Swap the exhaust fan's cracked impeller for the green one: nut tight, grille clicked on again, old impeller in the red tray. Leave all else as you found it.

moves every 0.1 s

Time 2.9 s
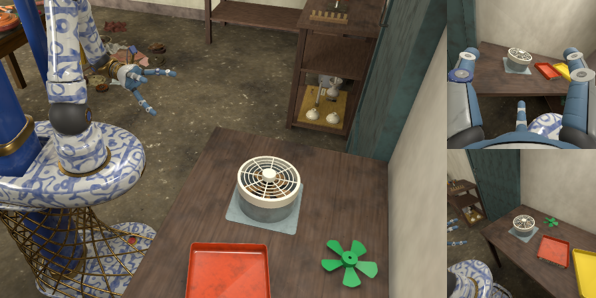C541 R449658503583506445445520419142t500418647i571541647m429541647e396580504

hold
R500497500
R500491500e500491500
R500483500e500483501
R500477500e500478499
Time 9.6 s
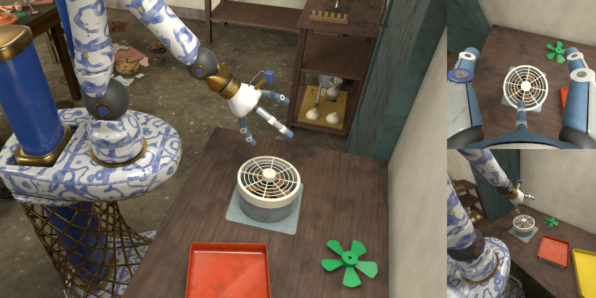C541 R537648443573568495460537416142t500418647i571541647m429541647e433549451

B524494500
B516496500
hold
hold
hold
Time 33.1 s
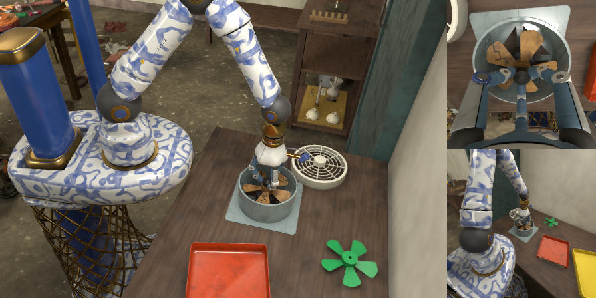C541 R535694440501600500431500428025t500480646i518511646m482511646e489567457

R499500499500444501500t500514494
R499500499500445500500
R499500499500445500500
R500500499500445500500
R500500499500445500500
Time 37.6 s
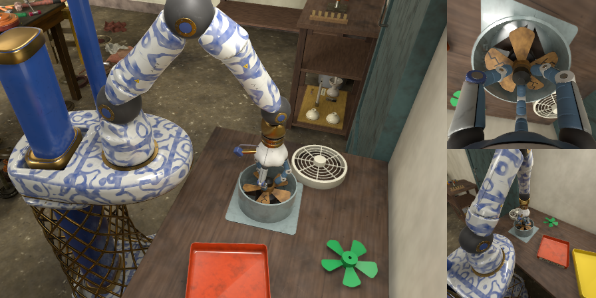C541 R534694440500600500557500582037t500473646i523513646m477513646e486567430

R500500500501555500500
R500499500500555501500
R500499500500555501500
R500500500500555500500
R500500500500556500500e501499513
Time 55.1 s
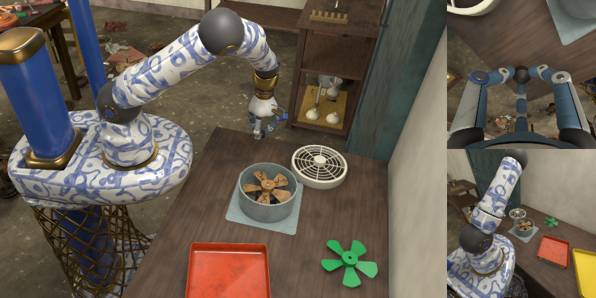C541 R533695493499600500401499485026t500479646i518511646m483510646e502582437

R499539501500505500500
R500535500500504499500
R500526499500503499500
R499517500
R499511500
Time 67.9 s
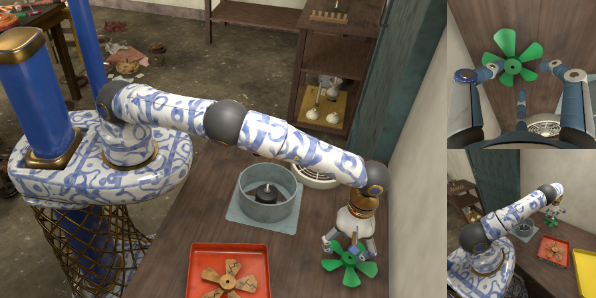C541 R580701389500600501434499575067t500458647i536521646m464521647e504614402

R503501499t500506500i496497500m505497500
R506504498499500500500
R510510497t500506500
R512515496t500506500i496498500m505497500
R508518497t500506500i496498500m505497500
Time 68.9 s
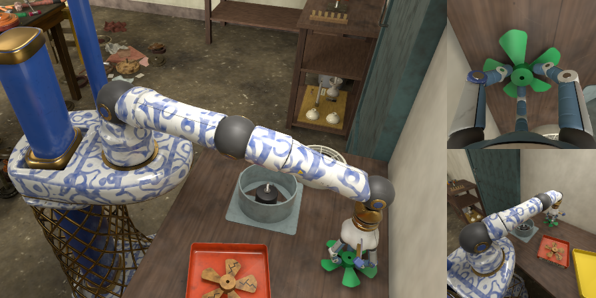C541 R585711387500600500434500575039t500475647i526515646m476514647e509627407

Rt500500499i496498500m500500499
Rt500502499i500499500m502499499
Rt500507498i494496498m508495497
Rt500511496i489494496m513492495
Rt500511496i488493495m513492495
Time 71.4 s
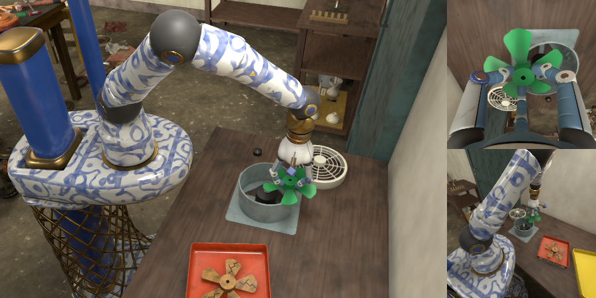C541 R545679428500600499431501572033t500478646i524514646m478513646e480571412

R468507535
R475512527
R487514515
R496513505t500511496i486492494m515491494
R500508501t500509496i488494495m512493495
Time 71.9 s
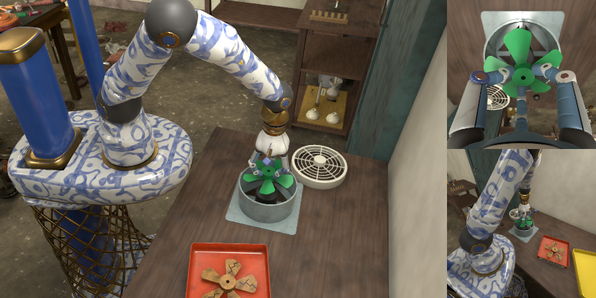C541 R534684439500600499430501571034t500478647i524514646m478513646e479567417

hold
hold
hold
R501504499
R502507499
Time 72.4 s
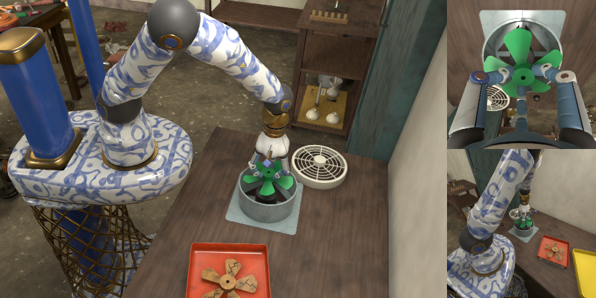C541 R534686439500600499430500571034t500478646i524514646m478513647e480568417

R502509500
R501509500
R500509500
R500507500
R500504500
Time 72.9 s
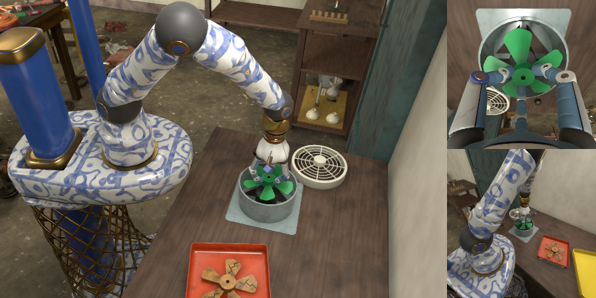C541 R535691439500600500430500571034t500478646i524514646m478513647e483571416

hold
hold
hold
R500505500
R500510500
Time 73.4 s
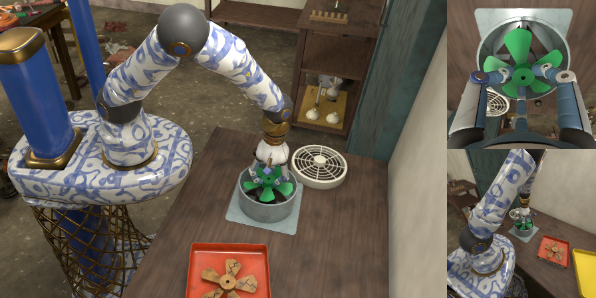C541 R535693439500600499430500571034t500478646i524514646m478513647e484571416

R500513500
R500513500
R500511500
R500508500
hold
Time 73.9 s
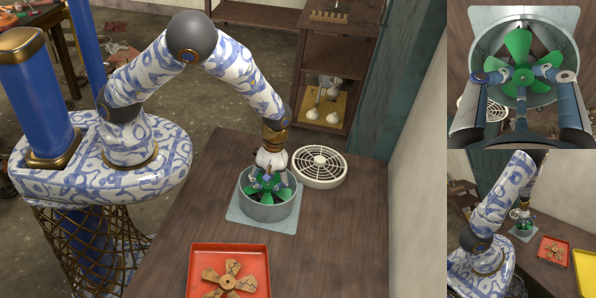C541 R535698439500600500430500571034t500478646i523514646m478513647e487574416

Ri488493495m514493494
Rt500511496i486492494m516492493
Rt500512495i485491493m517491492
Rt500509496i488493495m514493494
Rt500503499i496498499m505498499
R500500500t500499500i501500500m499500500
R500498500t500499500i501501500m499501500
R499496500t500498500i501501500m498501500
R499489500t500498500i502501500m498501500
R500482500500499500500t500493500i505503500m496503500
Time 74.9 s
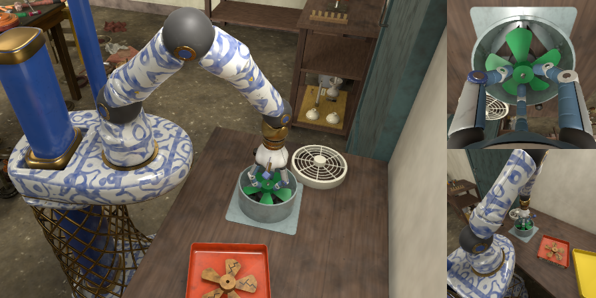C541 R535695439500600499430500571040t500475647i526516646m475514647e486573416

R500476504501497500500t500487500i510505500m491505500
R500474510501494500500t500488500m491505500
R499480524500489500500i505502501
R499490537500484500500t500497500i500500501
R499497544500482500500i499500500e510503510
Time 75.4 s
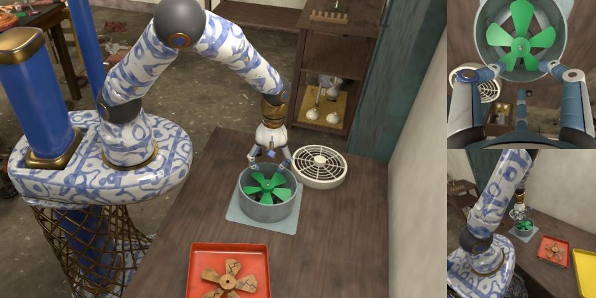C541 R534686449500600500419500559062t500462647i535520647m466519647e482568420

R498499545500481500500
R498500545500481500500
R498500545501481500500
R498500545501481500500
R498500544500481500500
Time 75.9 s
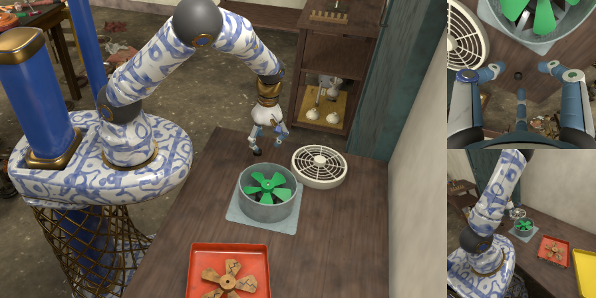C541 R533686475500600500403500524062t500461647i534520646m466520647e490571427

R498501544500480500500
R498504541501481500500
R498513533501484500500
R499523525500488500500
R499532514500492500500
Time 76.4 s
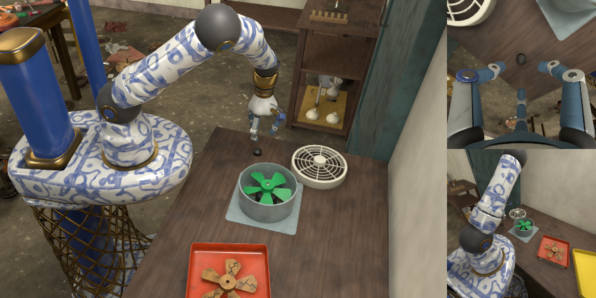C541 R532693493499600499400499494062t500461647i534520646m466520647e500578437

R500535505501495499500
R500528500
R499517499500499500500
R499508499
hold
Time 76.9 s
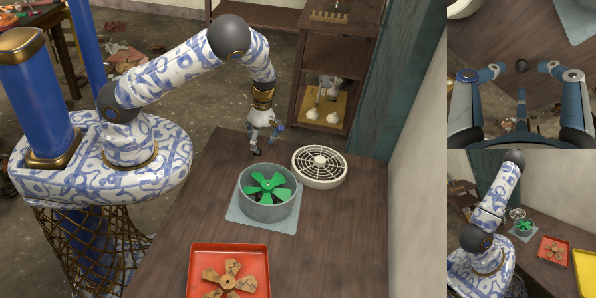C541 R532704493499600500400499491062t500461647i534520646m466520647e505585440

hold
hold
R500505501500499499500t500505500i496497500m505497500
R499511502
R498517502t500505500m505497500
R499521501t500505500i496498500m505497500
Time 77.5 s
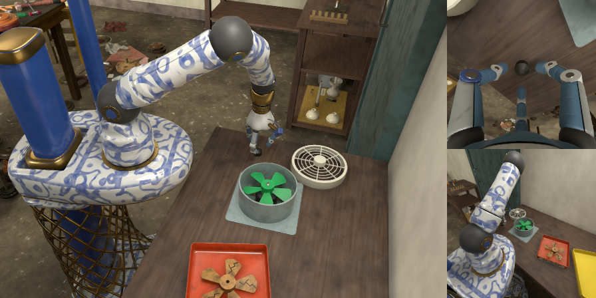C541 R532708494500600500401500490053t500466647i530517646m470517647e507587442

R500518500t500505500i496498500m505497500
R500512500t500505500i496498500m505497500
Rt500505500i496498500m505497500
Rt500505500i496498500m505497500
R500500500t500505500i496498500m505497500
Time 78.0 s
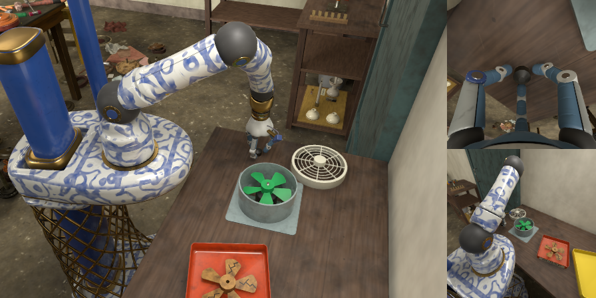C541 R532714494500600500401500490038t500474647i525514646m478513647e509591444

Rt500505500i496498500m505497500
Rt500505500i496498500m505497500
Rt500505500i496498500m505497500
Rt500501500i499499500m501499499
Rt500504498i495497498m506496497
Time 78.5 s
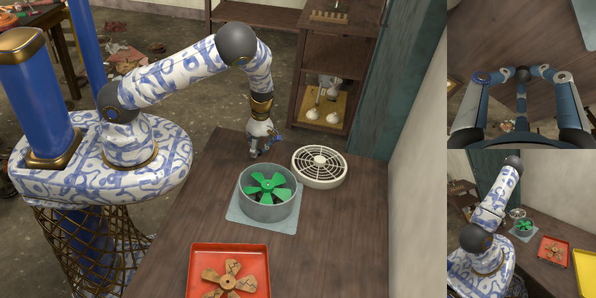C541 R532714494500600500401500490028t500479647i521513647m482510648e509591444

Rt500508496i490494495m511493494
Rt500511495i486492493m515492492
hold
hold
R500495500m513493494
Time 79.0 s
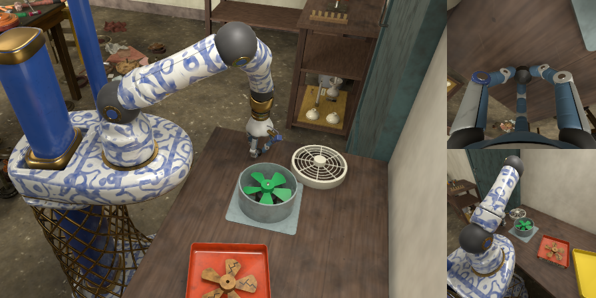C541 R532714494500600500401500490025t500480646i520512646m484509646e509591444

R500489500
R500479500500499500500
R500470499500498500500
R500462499500497500500
R500457499500497500500e483480485
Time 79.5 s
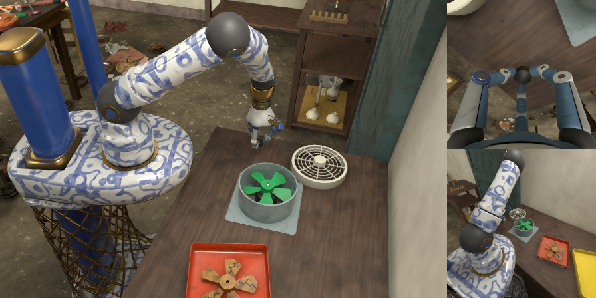C541 R532701493501600500401501487025t500480646i520512646m484509646e504583440

R500456493500497501500
R501460483500498501500
R502473468
R502487455500502500500
R502496448500503500500
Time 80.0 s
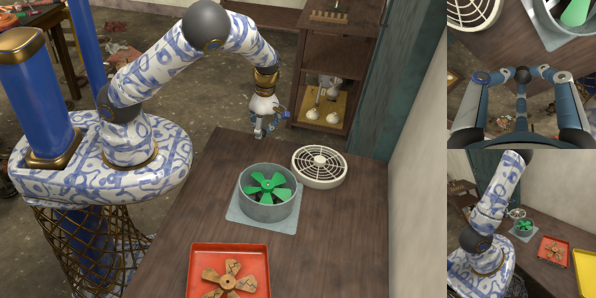C541 R532684481501600500401501486025t500480646i520512646m484509646e493574428

R502499448500503500500
R503500448
R503500448499502500500
R502500448499503500500
R502501449499503500500
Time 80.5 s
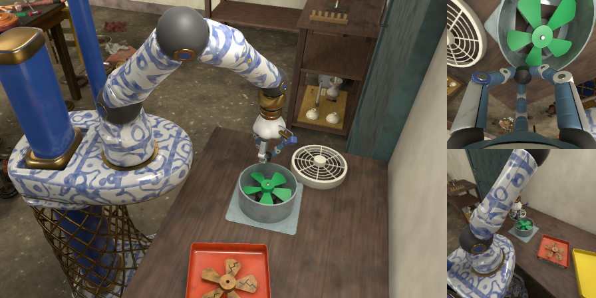C541 R534684453501600501400501490025t500480646i520512646m484509646e482572414

R502505457
R501509467
R500511483
R500511494500499500500
R500507500
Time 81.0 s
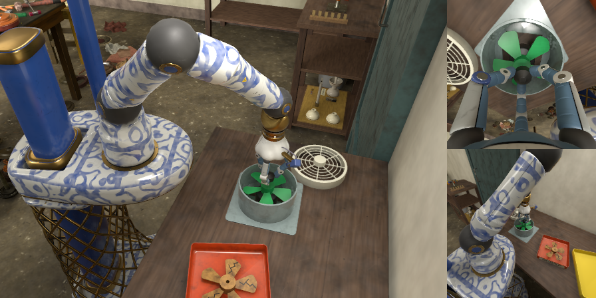C541 R534689439500600501400500491025t500480646i520512646m484509646e480574407

hold
R500500501499500500500
hold
hold
R499501501t500511495i486491494m514492493
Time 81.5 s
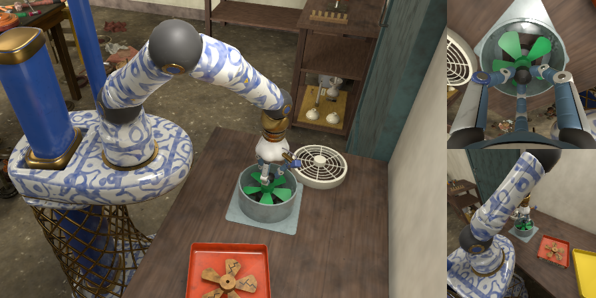C541 R535689439500600500400500491025t500480646i520512646m484509646e480575407

R499504502t500512494i485491493m515492492
R500507502
R500509501
R500508500
R500506500
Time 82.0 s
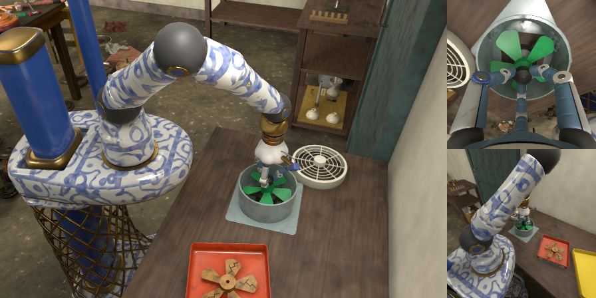C541 R534693440500600500400500491024t500481646i520512646m484510646e483576407

R500503500500503500500
R500501500500509500500
R500500500501527500500
R500500500501545500500
R501500499501553501500
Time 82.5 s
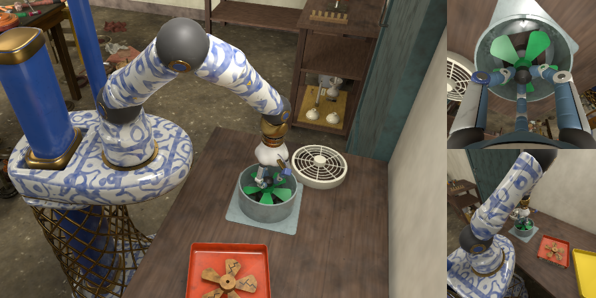C541 R535694440501600500404501529024t500481646i520511646m484509646e484574411

R501500499501555501500
R500500499501556501500
R500500499500556500500e502493516
R500500499500555500500
R499500500501555500500
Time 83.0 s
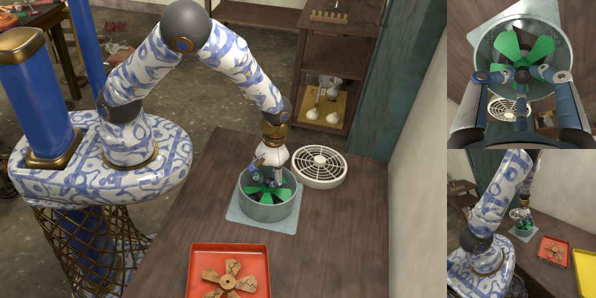C541 R535694439501600500475500597024t500481646i520511646m484510646e485570420

R499500500501555501500
R499500500501555501500
R499500500501556500500
R499500500501556500500
R499500500500555500500
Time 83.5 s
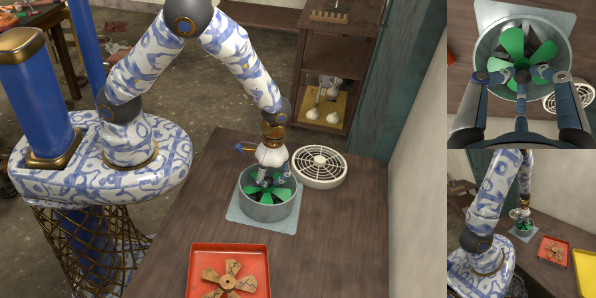C541 R534694439500600500571499570024t500481646i520511646m484509646e486567430

R499500501500555500500
R499500501501555500500
R499500501501555500500
R499500501501556500500
R500500502500556500500
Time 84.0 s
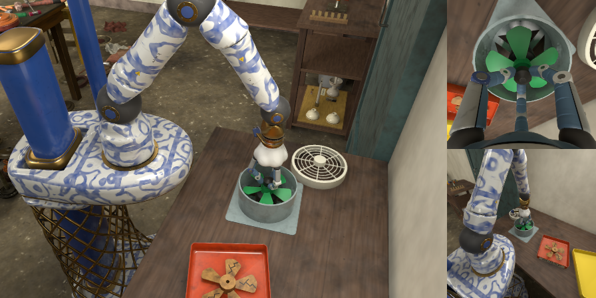C541 R534694439500600500597500475024t500481645i520512646m484509646e486566439

R500500502500555500500
R500500502501555500500
R500500501501555500500
R501500501500555500500
R501500501500555500500t500511495i484491492
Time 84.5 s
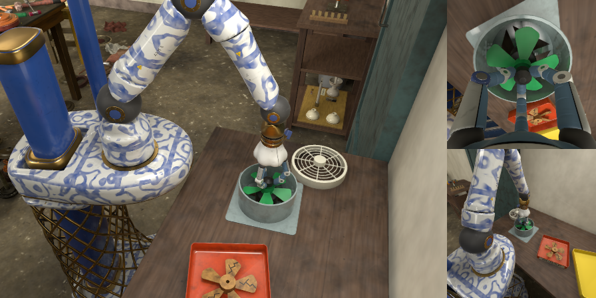C541 R534694440500600501538501407024t500481645i520512646m484509646e487566449

R501500501500555500500
R501500501500556500500
R501500501500556500500
R501500501500555500500
R501500500500555500500e502504515
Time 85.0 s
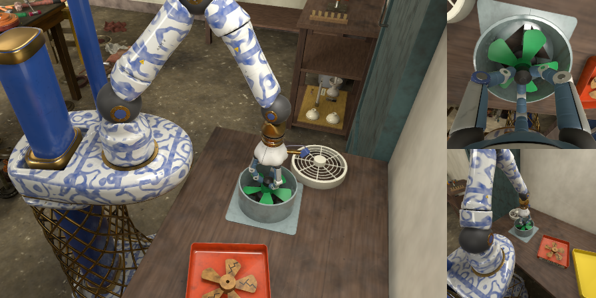C541 R534694440500600501432500427024t500481645i519512646m484509646e489567459

R501500500500555500500
R501500500500556500500
R501500500500556500500
R501500500500552500500
R501499500500533500500
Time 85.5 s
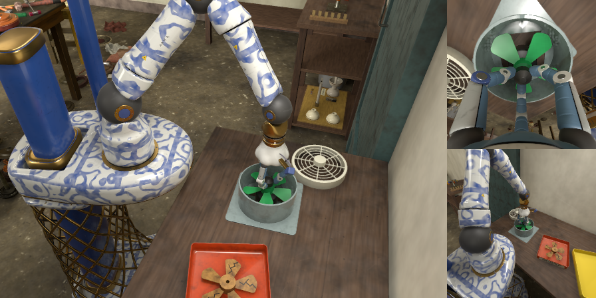C541 R535694440500600501402500520024t500481645i520512646m484509646e490571468

R500498500500513500500
R500498500
hold
hold
R500500500500500500500
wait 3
R500498500500499500500t500507498i490494496m509495496
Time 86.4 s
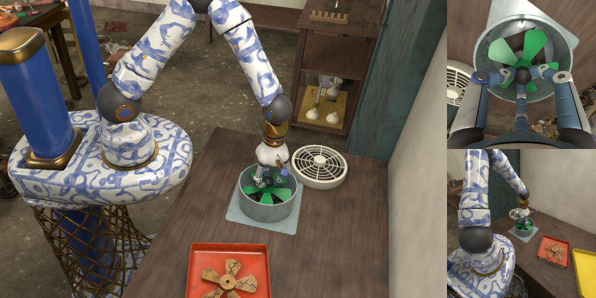C541 R535694440500600501405500531024t500481645i520512646m484509646e490571469

R500498500500498500500t500501500i498499500m502499500
R500498500500496500500t500499500i501500500m499500500
R500498500500491500500t500499499i501500499m499501499
R500499500500473500500t500498499i501501499m499501499
R500499500499455500500t500498499i502501499m498501499
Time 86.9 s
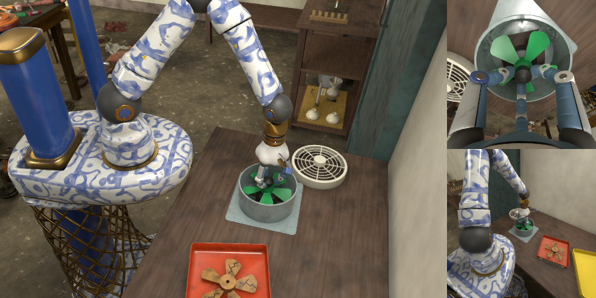C541 R535693440500600501401500511030t500478646i522514646m482510646e490570467

R500500500499446500500t500497500m498502500
R500500500500444500500t500498500i502500500
R499500499500444500500i501500500
R499499499500445500500i499499500
R500499500500445500500i498499500
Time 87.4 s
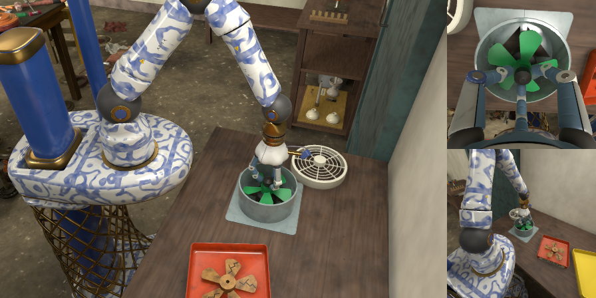C541 R535693440500600500439500421035t500476645i524514646m479512646e488567458

R500500500500445500500
R500500499500444500500
R500500500500444500500
R500500500500445500500
R500500500499445500500
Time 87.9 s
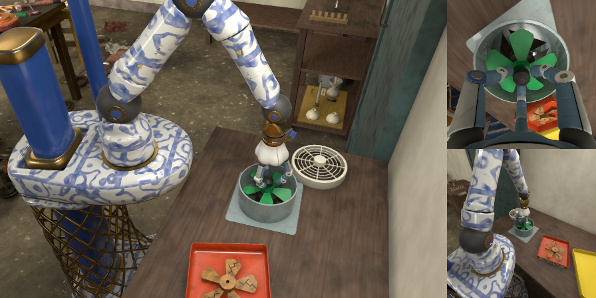C541 R535694440501600500527500404034t500476645i522513646m478512647e487566449

R500499500499445500500m502499499
R500499500500445500500
R500500500500445500500
R500500500500445500500
R500500500499444500500
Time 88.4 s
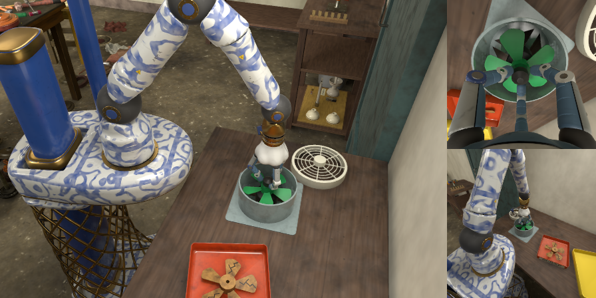C541 R535693440501600500599500484033t500476645i522513646m479512646e486566440

R500500500499444500500
R499500500500445500500m501500500
R499499500500445500500t500501500
R500499499499445500500m500501500
R500500500499445500500
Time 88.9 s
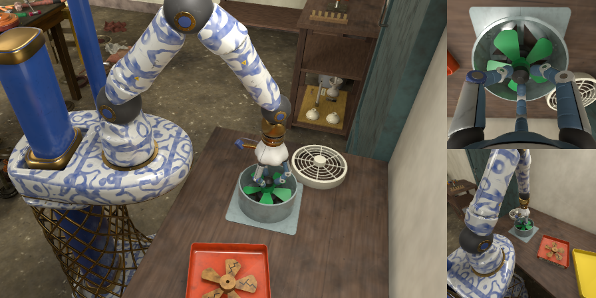C541 R534693440500600500564500577033t500476646i522513646m480512646e485567431

R500500500500445500500
R500500500500444500500
R500500500499444499500
R500500500499445499500
R499500500499445500500
